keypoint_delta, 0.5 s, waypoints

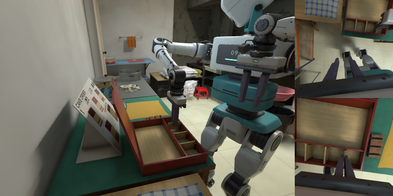R 133 425 675, -1 100 0, -23 0 97, 5. L 377 231 510, 0 100 0, -48 0 88, 40. Base. Camera 1260, -1 38 93, 100 2 0

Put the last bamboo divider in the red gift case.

R497513500509500481500501518 L500500500
